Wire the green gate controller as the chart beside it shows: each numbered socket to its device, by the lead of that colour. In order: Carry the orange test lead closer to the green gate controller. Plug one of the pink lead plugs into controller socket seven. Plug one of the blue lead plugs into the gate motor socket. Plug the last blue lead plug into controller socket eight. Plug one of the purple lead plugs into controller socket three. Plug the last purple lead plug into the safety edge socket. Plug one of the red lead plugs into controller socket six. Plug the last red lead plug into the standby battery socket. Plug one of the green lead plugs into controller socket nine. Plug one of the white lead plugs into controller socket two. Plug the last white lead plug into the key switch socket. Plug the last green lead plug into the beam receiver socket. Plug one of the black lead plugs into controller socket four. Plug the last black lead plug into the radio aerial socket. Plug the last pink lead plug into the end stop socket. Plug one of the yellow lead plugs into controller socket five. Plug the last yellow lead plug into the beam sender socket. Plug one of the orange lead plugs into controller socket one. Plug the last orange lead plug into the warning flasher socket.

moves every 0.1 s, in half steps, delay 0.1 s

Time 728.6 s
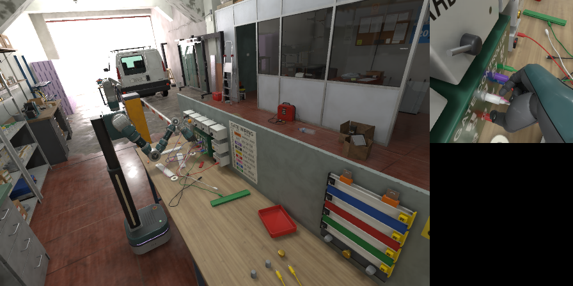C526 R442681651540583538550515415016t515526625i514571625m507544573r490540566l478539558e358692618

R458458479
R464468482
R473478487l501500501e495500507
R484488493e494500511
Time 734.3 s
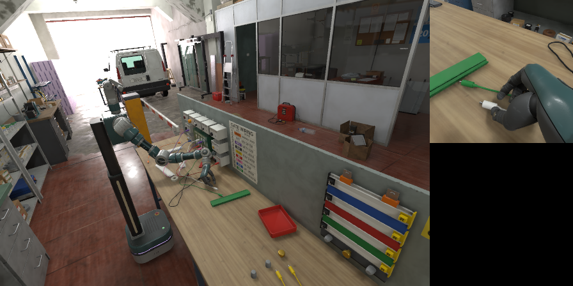C526 R477718538547581465437503423007t515531624i515563625m507543573r490540565l479539559e387682582

R505524495
R500516498i500501500
R496508501
R496504501
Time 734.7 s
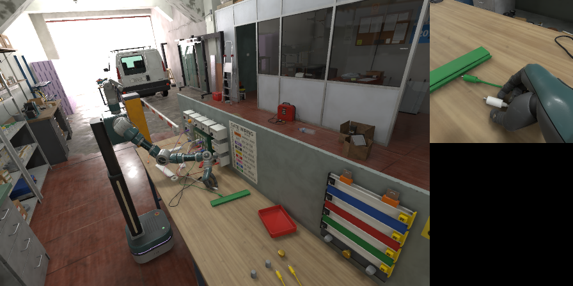C526 R479722536548580465437503422011t515528624i515565625m507543574r490540566l479539559e389680581

hold
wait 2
Rt500503500i500498500
Rt500506500i500496500
hold
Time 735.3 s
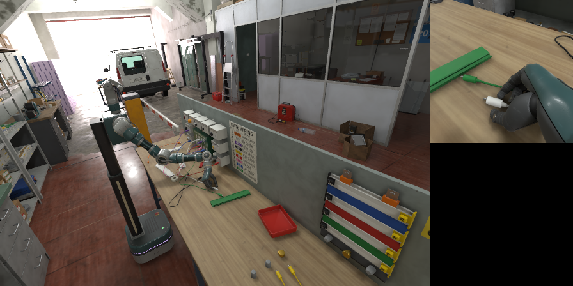C526 R479722536548580464437503422010t515528625i515564625m507543574r490540566l479539559e389680581

Rt500505500i500495500
Rt500505500i500494500
Rt500505500
Rt500503499i500496499
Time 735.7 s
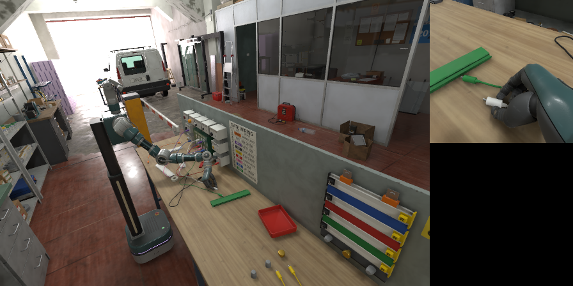C526 R479722536548580464437503423003t515534625i516561626m507543574r490540566l479539559e389680581

Rt500507497i501492497m500500498r500501498l500500499
Rt501511496i502487495m500500497r500500497l501500497
Rm500500497
Rt501512496m500500497r500500497l501501497
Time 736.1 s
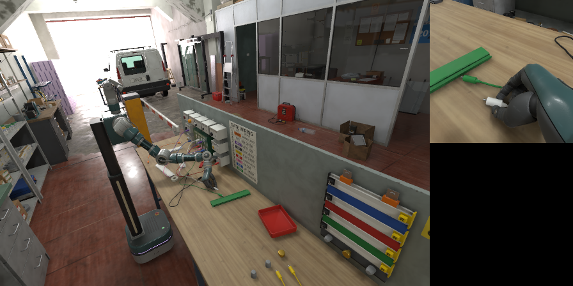C526 R479722536548580464437503422001t515535624i516560626m507543572r490540564l479539558e389680581

Rm500500497r500500497
Rm500500497r500500497l500500498
Rm500500497r500500497l500500498
hold
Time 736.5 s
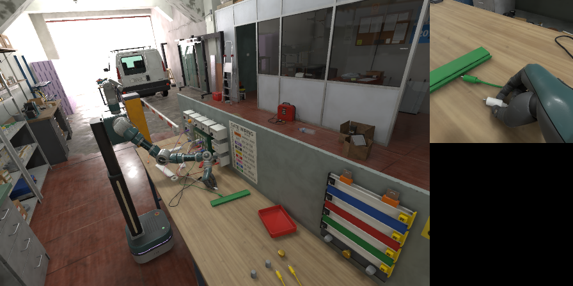C526 R479722536548580464437503422001t515536624i516560625m507544568r490540560l479540555e389680581

R495500505502498500500t501514495i502486495m500500497r500501497l500501498
R491486508502496500500t502520493i503479492m500500497l500501498
R486468513500492498500t503521492i504479491
R481448520499486494500t502518493i503482493m500501498r499501499l500501498
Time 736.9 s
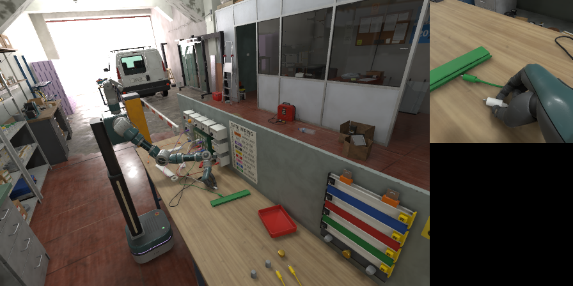C526 R478721537549581466439504421001t515536624i515559625m507544565r491541557l479541552e388681581

R478438524500478490500t502512496i502488496
R477432529500468486500t501510497i501491497m500501498r499501499
R477432532499460482500t502512496i502488496r500502499e435540479
R478432536499456482500t502514495i502486495e436534473
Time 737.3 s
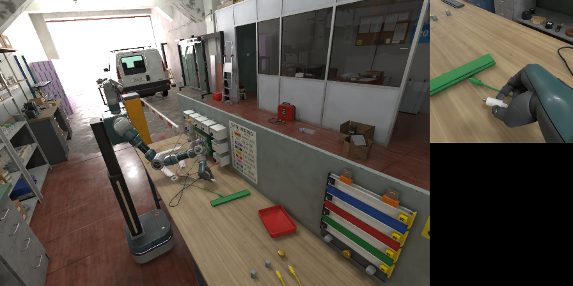C526 R475708543560576476455508411002t515535624i516560625m507545563r490542556l478542551e378688581

R478430538501454486500t502517494i503484494e444526471
R479434542503452491500t502514495i503486495
R480438546503450495500t502512496i502488496
R482442546506450501500t501510497i501490497
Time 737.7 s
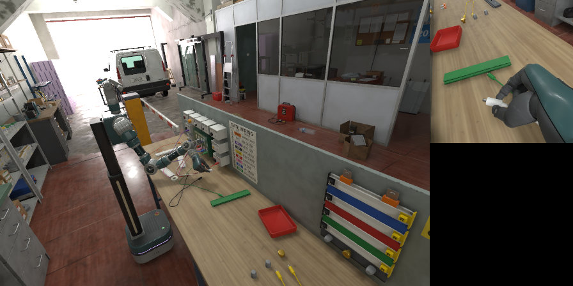C526 R471694552571571499488511401001t515536624i517560625m507545562r490543556l478542551e365694576

R482444546507452507500t502512496i501488496
R484448546508452509500t502514495i502486495e508490468
R486450549508452511500t502512496i502488496e518486466
R493452552504452513500t502514496i502485495
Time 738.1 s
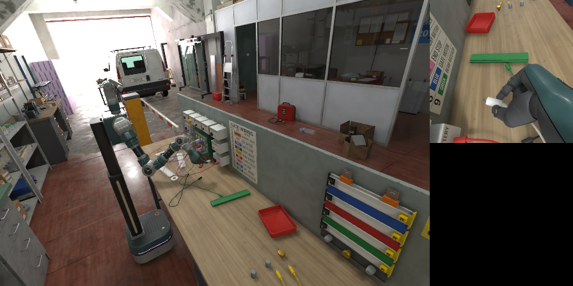C526 R468683563563573527522516404001t515536624i516560625m507545562r490543556l478542551e363694570

R504454554502454514500t502516495i503483494
R526468556500464512500t502518493i503481493
R544482555498476511500t502516494i503484494
R544494543497488507500t502510497i502490497
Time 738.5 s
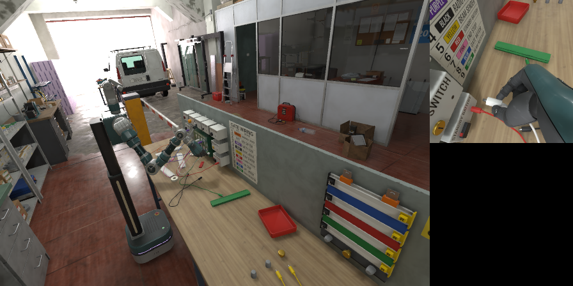C526 R470676575545578543546521414001t515536624i516559625m507545562r490543556l478542551e372690567

R533498525
R514500510i501490497
Rt501510497
hold
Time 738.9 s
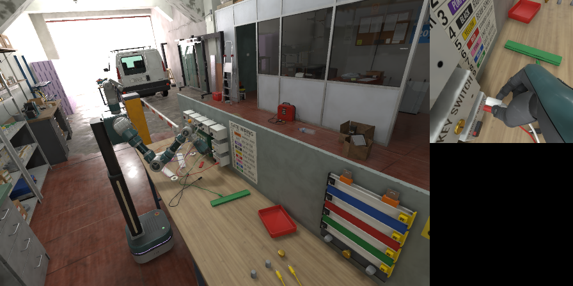C526 R476676580542579544549521415002t515535624i516560626m507545562r490543556l478542551e379686570

hold
R508500509497504507500
R515500514492508514500
R517498515492508512500
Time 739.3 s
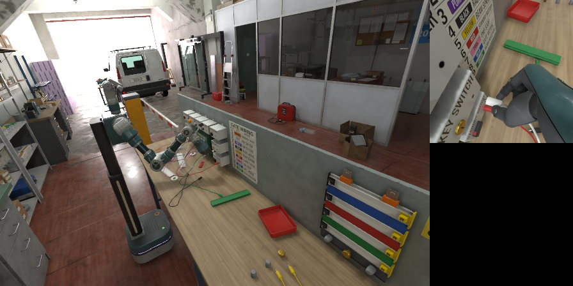C526 R477676580541581542547521414002t515535624i516560626m507545562r490543556l478542551e380685570

R512498512
R507496507
R505496503
R505498503
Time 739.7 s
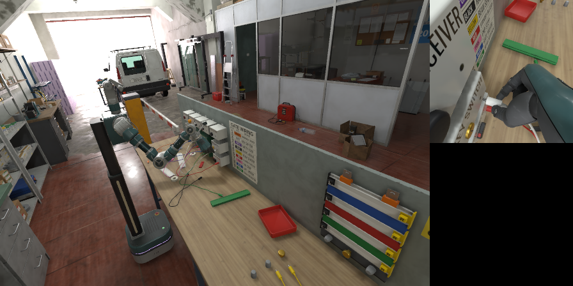C526 R480676582539584539543521412002t515535624i516560626m507545562r490543556l478542551e385682573

R505498505
hold
R499498504
Rt502512496i502488496
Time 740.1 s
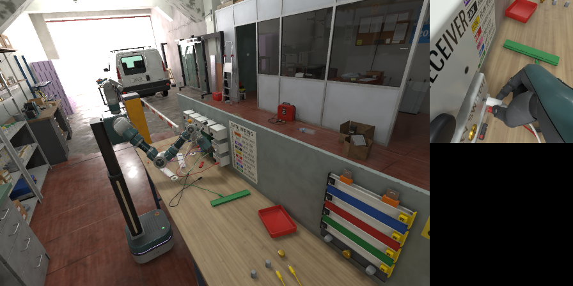C526 R481676583539584539543520412002t515535624i516560626m507545562r490543556l478542551e386682574

R501498504t502511497i502489496
Rt502513496i502487495
R501498504t502515495i502485495
R501500504t503517494i503483494
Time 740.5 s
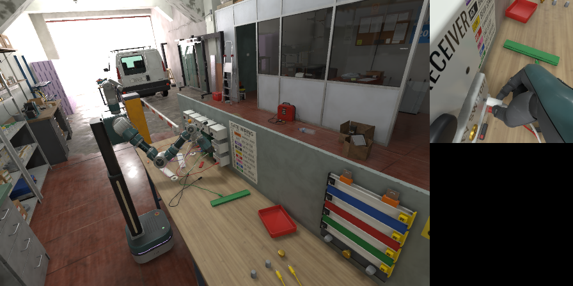C526 R482676583539584539543520412001t515535624i516560625m507545562r490543556l478542551e386682574

Rt503519493i503481493
Rt504520492i504479491
hold
R501500504502500502500i504479492e503496493
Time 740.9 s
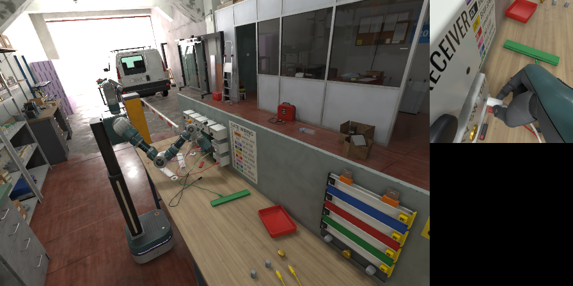C526 R482676583539584538543520412001t514536624i516559625m507545562r490543556l478542551e386681574

R501500504507500503500
R503498506509498504500
R505498505511498506500
R505498507511500506500
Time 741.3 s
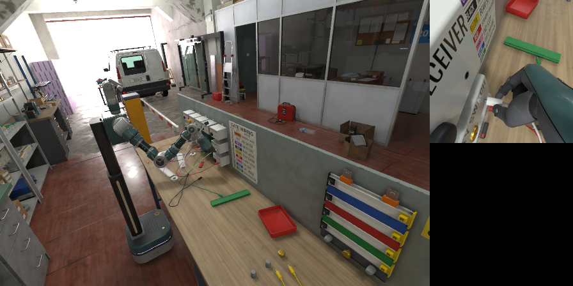C526 R482676583536583542543525413000t514537624i518560626m507545562r490543556l478542551e387681573

R501500508509500503500
R499500508504498501500t506518494i501478491
hold
hold
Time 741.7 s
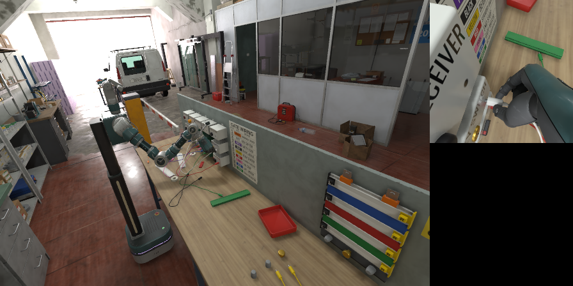C526 R483676583534582546542530414001t514537624i516560626m507545562r490543556l478542551e388680574

hold
R501498504
hold
R503498506
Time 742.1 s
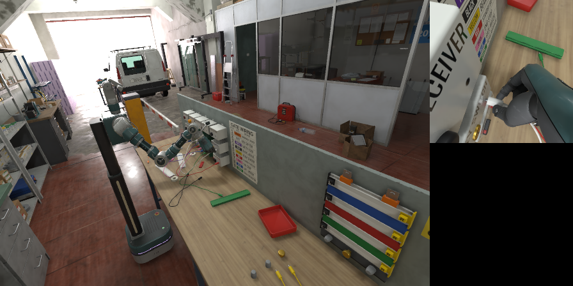C526 R482676583534582546542530415001t514537624i516560626m507545562r490543556l478542551e388679574

R505500507i504480492
R508500509
R510500510
Rt508518493i502479491
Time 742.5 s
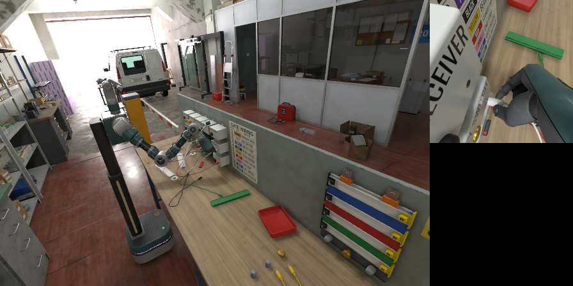C526 R483676583534582546542530414000t513537624i518560626m507545562r490543556l478542551e389679575

hold
hold
R506500509t510517493i502481492
R506500511
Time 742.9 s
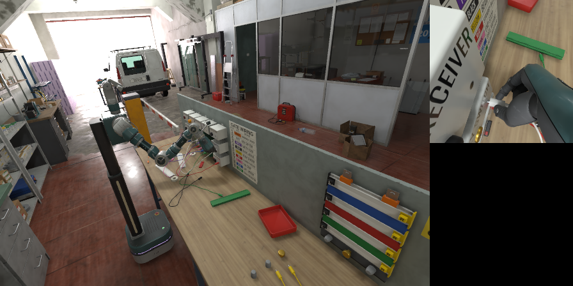C526 R484676583534582546542530414000t512538624i517559625m507545562r490543556l478542551e389679575

hold
Rt500507497i502490496m500500501l500500501
Rt499501500i501495499m500500502r500499501
Rt498500500i500497499m500499504r500499503l501499503
R498498500500500500500m499499504r500499504
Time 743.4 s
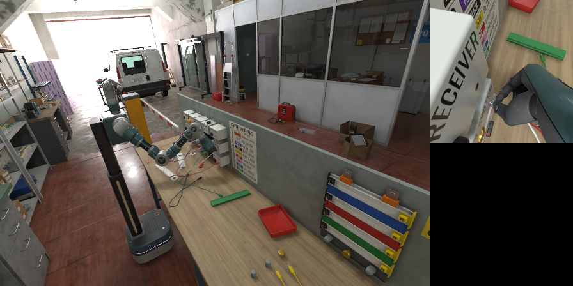C526 R485675584534582546542530414000t517543622i517555624m507545563r490543556l478542551e390678575

R496498501
Rm500500503r500499502l500499502
hold
hold
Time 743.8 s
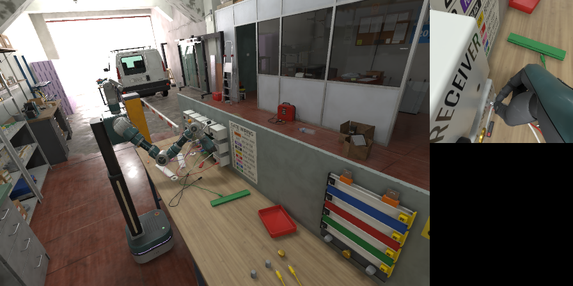C526 R485675584534582546542530414000t516542622i516555624m506544568r490542560l479540554e390678575

R496498501r500500501
hold
hold
hold
hold
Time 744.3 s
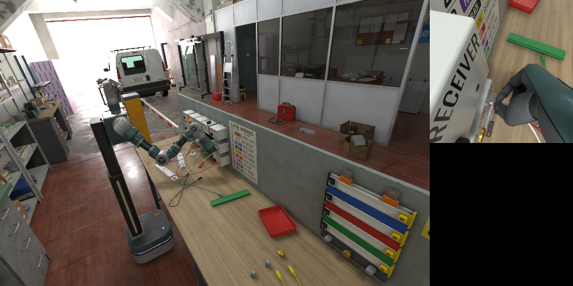C526 R485675584534582546542530414000t516542622i516555624m507544569r490541561l478540555e390678575

R496502503t500497501i500501500m500500502r500499501l501500501
R495506505t499491502i499506501m500499503r500500502l500500502
R495506507t499487502i499510501m500499504r500500503l500500503
R497504505t499488502i499510502r500500502
Ri499507501m499500502r500500502
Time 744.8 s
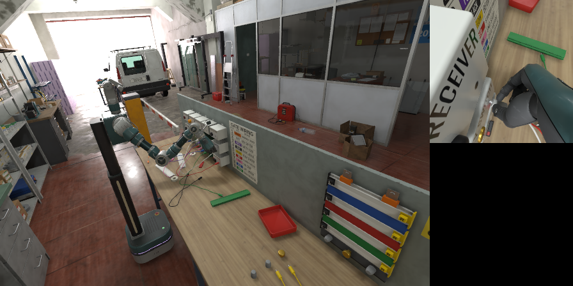C526 R484676584534582546542530414002t515535624i516560625m507543572r490541563l478540557e389679575

Ri499503500m499501502l500500501
Ri499500500r500500502
Ri500499500r500499501
hold
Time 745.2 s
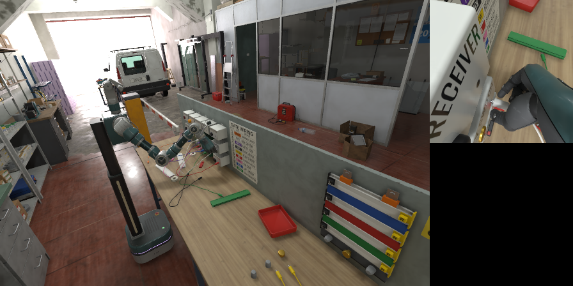C526 R485676584534582546542530414012t515528625i515567626m506544574r490541566l478540559e389679575

R494500499498498498500l501499501
R472508491487492496500t500501500
R452518482479486496500
R459524487483488497500
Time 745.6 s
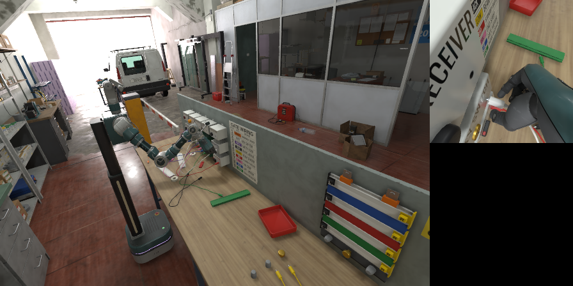C526 R481678583534584542546525414012t515528625i515566626m506544574r490540566l479539560e387680574

R479526498
R495520505
hold
hold
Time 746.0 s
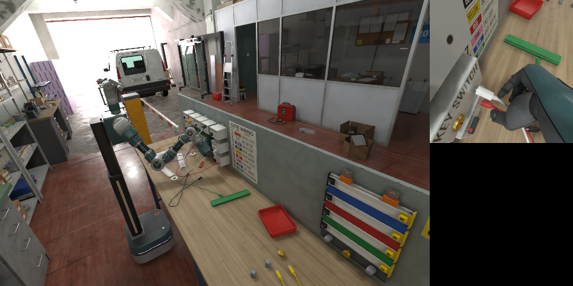C526 R478683582533586539549520415011t515529625i515566626m506544574r490540566l479539560e381684570

R496496501
hold
hold
R498496502
hold
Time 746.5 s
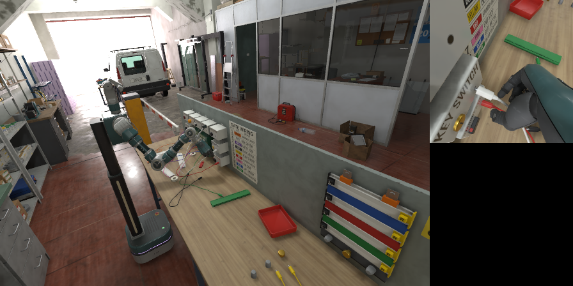C526 R478682582533586539549520415011t515529625i515566626m506544574r490540566l479539560e381684570

hold
hold
Rt500506500i500494500
hold
Rt500506500i500494500
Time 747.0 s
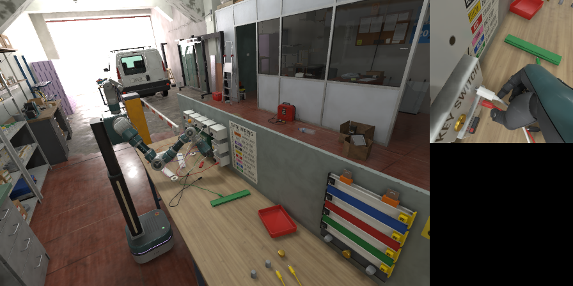C526 R478682582533586539549520415007t515531625i515563626m506544574r490540566l479539560e382684571

Rt500506500i501494500
Rt500505500i501494500
Rt500506500i501494500
Rt500506499i501494499
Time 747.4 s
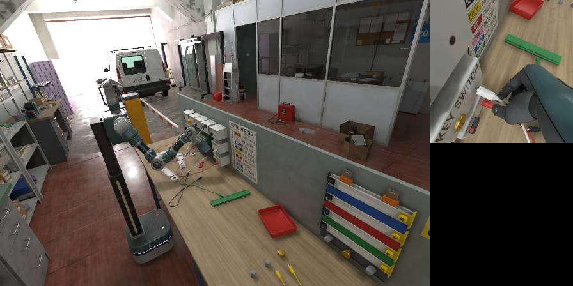C526 R478682582533586539549520415000t515538625i516556626m506544575r490540566l479539560e382684571

Rt501506498i501493498m500500499l500500499
R498494500500500498500t501511496i502488496m500500497r500500498l500500498
R497488496t501511496r500500497l501500497
R497486496500502498500t500504499i500496499m500500497r500500497
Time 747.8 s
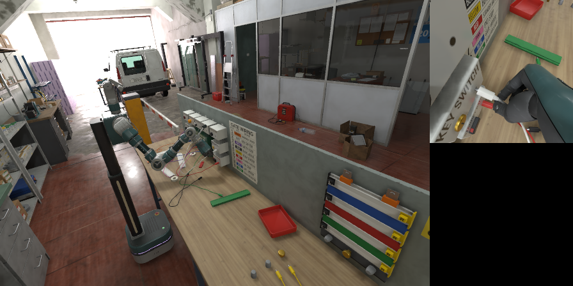C526 R478682582533586539549519415000t515542624i517552625m506544573r490540565l479539558e382684571

R500488498t501509497i501491496m500500497r500500497l501500497
R503494504t502516494i503484493m501500497r500500497
R505496505t502517493i503483492m501500497r500500497l500500498
R507498507i503483493m500500497r500500497l500500498
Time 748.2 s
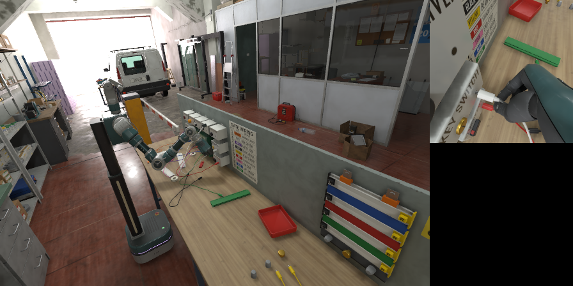C526 R479680582534586539549519415000t514542624i517551625m506544569r491540561l479539555e383684571

R505500507t502512496i502489496m500500497l500501498
R505500507t502509497i500490496m500500497r500501498l500501498
R507498507t503511496i501488495m500500497r499501498
R507498507t503513495i502486494l500501499
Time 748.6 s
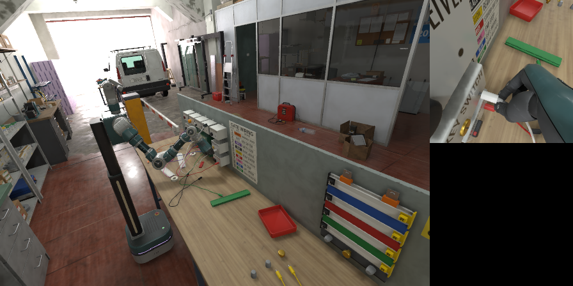C526 R480680582534586539548519415000t513543624i517552626m507544565r491540558l479540553e384683571

R505498507t504515494i503484493m500501498r500501499l500501499
R503500506t504516494i502483493r500501499
Rr500501499l500501499
Rr500501499
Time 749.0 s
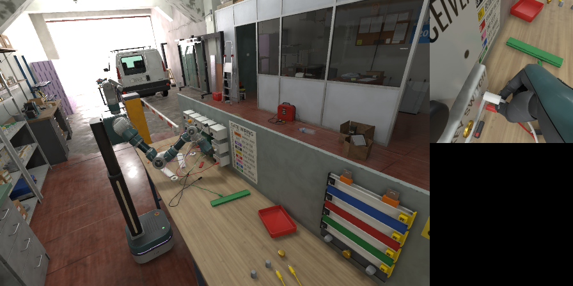C526 R481681583534586539548519415000t512544623i519552626m507545563r490541557l478541552e384682572

Rr500501499
Rr500502499
R501496508500498500500
R506496513500496500500
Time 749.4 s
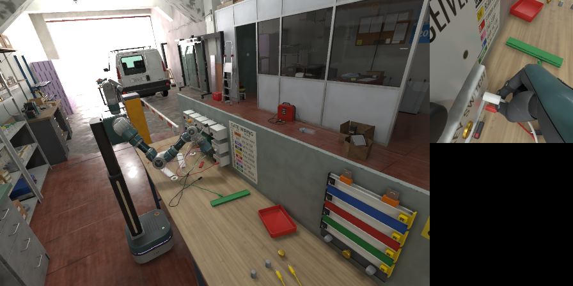C526 R481681583534586539548519415000t512544623i520551626m507545563r490543556l478542551e384682572

R509498515
R508500513
R508500513
hold
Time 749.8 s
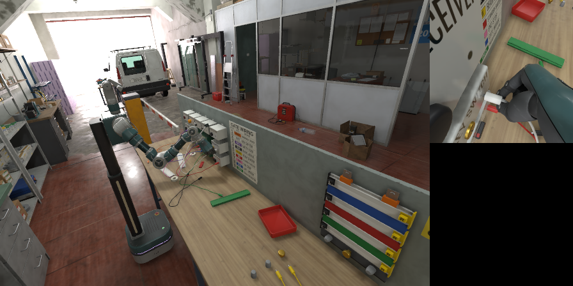C526 R482681583534586539549519415000t510546623i520551626m507545563r490543556l478542551e385682573

hold
hold
hold
R499496508t506510496i499485493m500500501r499500501
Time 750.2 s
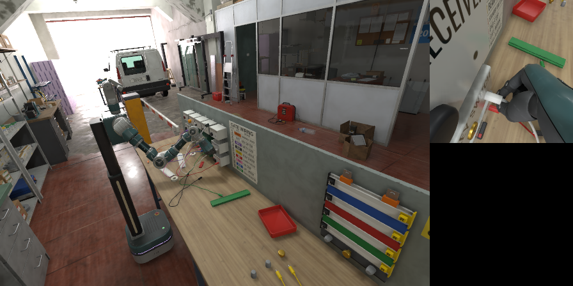C526 R483681584533586539549519415000t510546623i520552626m507545563r490543556l478542551e385682573

R497498507t505498500i498495497m500499505r499499502l501498502
R497498507t505485502i498509500m500499509r500498505l501498505
R495496505t506481502i498516500m500501507r500497508l501498508
R492480501i497518500m500500506l500499506
